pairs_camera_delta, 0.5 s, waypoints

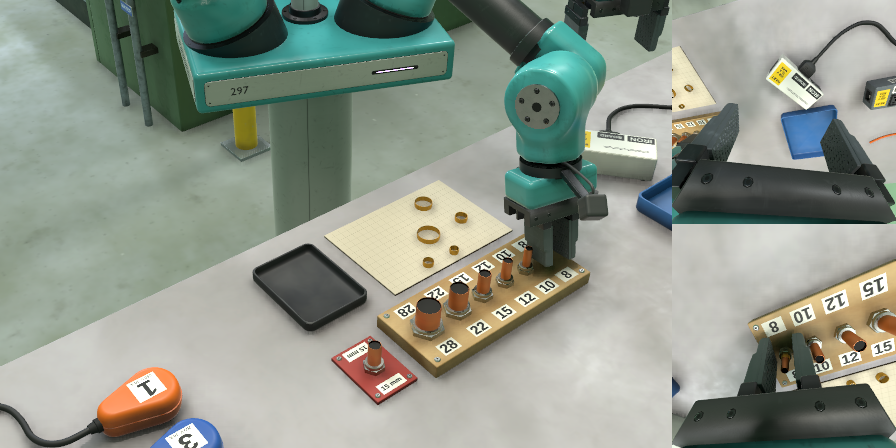R 256 28 1067, 11 90 42, -91 26 -33, 21. L 355 -236 1160, 0 78 62, 97 -16 21, 94. Camera 729, 0 -78 -62

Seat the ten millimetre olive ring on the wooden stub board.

R: position x=-9 y=-32 z=-22 rotation rx=-0.1 ry=+0.0 rz=-0.1 | L: position x=+0 y=+0 z=+0
